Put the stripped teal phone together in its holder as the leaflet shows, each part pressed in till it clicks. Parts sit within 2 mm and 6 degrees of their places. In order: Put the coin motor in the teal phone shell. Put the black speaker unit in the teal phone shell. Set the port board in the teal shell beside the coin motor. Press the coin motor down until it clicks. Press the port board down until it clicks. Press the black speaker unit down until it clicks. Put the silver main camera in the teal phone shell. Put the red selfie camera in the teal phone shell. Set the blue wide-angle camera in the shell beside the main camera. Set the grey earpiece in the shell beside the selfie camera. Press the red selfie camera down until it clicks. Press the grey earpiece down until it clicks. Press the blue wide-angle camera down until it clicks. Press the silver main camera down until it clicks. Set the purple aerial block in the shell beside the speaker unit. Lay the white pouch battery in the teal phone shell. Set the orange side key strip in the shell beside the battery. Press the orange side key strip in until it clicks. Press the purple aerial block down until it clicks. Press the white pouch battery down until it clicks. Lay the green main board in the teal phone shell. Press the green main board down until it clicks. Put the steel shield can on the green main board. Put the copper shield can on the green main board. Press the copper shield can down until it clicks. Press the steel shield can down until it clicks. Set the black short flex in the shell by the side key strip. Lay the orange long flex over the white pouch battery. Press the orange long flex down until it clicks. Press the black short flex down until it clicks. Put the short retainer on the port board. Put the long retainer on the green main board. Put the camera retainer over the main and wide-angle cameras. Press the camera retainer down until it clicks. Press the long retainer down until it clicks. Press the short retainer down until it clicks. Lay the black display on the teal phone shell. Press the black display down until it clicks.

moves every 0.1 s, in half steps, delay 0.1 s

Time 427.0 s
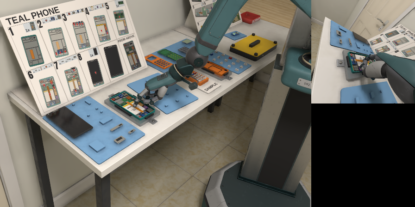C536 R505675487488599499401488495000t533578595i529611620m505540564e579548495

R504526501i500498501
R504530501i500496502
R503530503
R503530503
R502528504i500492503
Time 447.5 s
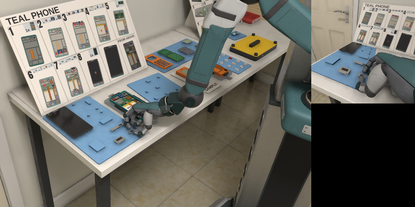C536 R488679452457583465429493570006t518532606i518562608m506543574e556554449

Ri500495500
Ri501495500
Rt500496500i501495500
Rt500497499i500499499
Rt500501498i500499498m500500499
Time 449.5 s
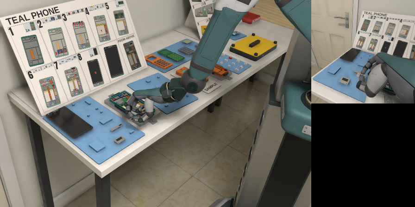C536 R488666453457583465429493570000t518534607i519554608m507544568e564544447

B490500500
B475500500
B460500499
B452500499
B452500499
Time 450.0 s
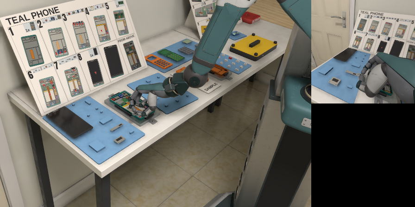C536 R491665463457583465429493570000t518534606i519555608m507544568e567544455

B461500499
B477500499
hold
hold
hold
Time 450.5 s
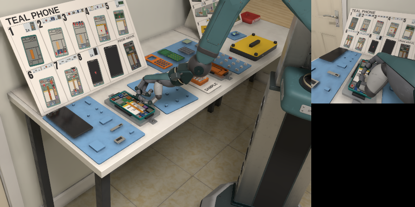C536 R495665476457583465429493570000t518534606i519555608m507544568e571544471

hold
hold
hold
R503512500498502499500 B500500500
R504524501495504496500
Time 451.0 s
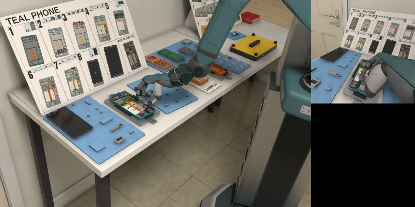C536 R495666476457583465429493570000t518534606i519555608m507544568e571544471

R506532502494506495500
R506530502494506495500
R507524501494504498500
R504518501497504497500
R503510500498502499500
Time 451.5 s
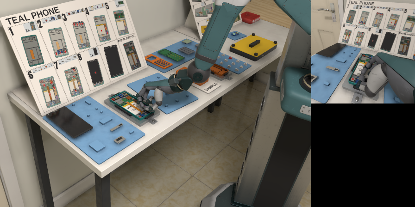C536 R496673476458583462432499573000t518534606i519555608m507544568e568548472

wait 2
R500500500
hold
R499504502501498498500
R499508502503496497500
R499510502504496495500
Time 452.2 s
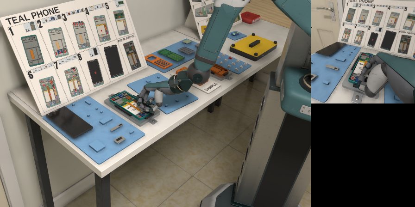C536 R496674476459583462432500573000t518534606i519555608m507544568e567549472

R500508500
R500506500
R500504500
hold
Rt500502499i500498499
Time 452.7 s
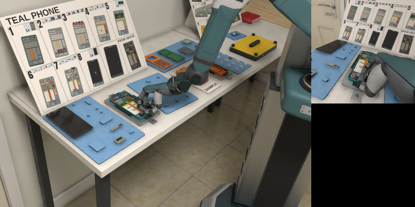C536 R496676476462585463431500572000t518534606i519555608m507544568e566550472

Rt500501500i500499500
Rt500499500i500501500
Rt500496501i500504500
Rt500495500i500505500
Rt500496501
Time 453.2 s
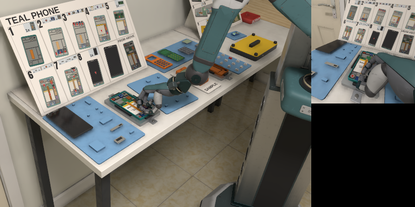C536 R496676476461584463431500572001t518533607i519556608m507544568e566550472

Rt500497500
R500502500
R500500500
R500494500
R503484500
R510472503t499502500i499502500m500500502
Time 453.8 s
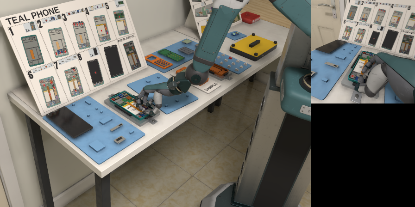C536 R496676476462585463431500572007t518529606i519560608m507544568e567549472

R519464508500502500500t499503500m500500504
R530458511500504500500m500500505
R532456511500504500500t500502500
R522470508i500500499
Rm500500501
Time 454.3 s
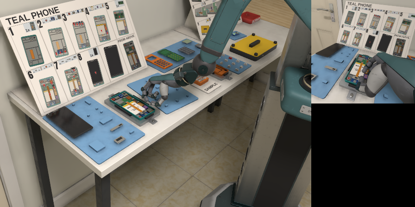C536 R502666478461584464432500574005t517532607i518562609m507543573e574541472

Rm500500501
hold
B501500500
B510500499
B525500497
